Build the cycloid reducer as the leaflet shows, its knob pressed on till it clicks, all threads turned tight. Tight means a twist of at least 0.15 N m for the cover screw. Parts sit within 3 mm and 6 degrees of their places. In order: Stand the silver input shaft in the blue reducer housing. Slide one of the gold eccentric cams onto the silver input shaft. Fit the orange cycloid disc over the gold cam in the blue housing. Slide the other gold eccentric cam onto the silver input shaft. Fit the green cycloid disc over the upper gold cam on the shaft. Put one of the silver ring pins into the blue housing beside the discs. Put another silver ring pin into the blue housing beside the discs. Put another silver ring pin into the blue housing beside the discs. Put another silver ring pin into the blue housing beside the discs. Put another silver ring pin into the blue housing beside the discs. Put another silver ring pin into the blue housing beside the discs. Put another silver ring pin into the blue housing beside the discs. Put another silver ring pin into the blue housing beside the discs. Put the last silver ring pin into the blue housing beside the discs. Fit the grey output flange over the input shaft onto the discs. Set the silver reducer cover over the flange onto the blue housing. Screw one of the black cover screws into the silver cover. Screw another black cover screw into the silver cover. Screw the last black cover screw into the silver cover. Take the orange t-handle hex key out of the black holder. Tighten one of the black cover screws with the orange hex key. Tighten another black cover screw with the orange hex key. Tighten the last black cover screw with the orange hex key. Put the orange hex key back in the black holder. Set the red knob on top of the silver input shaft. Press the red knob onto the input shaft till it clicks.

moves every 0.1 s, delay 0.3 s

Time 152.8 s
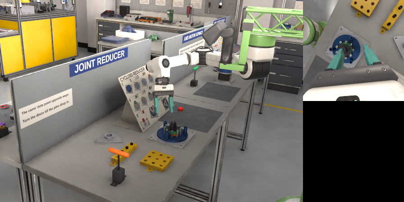C521 R521644587510593464404500473060e577592667

R447509490511500504500
R448511490511500504500
R448513491511500504500
R449515491511500504500
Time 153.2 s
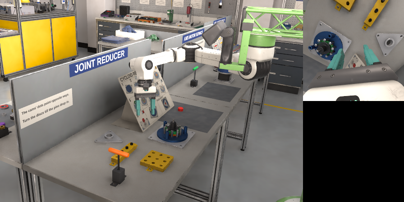C521 R499647583506598480404500472060e557585654

R449517491512500504500
R451519492513499505500
R455521493514499505500
R466522497514499505500
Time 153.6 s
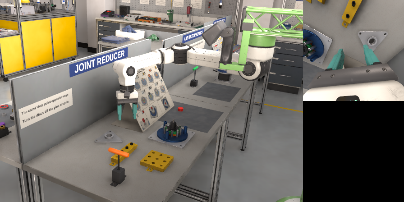C521 R477652579501600495404500472060e542583636

R478521499513500504500
R490517502509500503500
R497514501
hold
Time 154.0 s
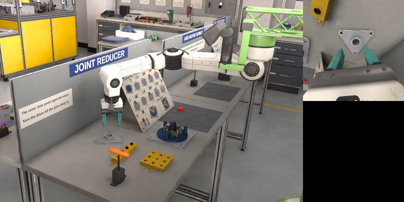C521 R461660577496599515404500471060e532585614

R500503501
hold
hold
R501506500
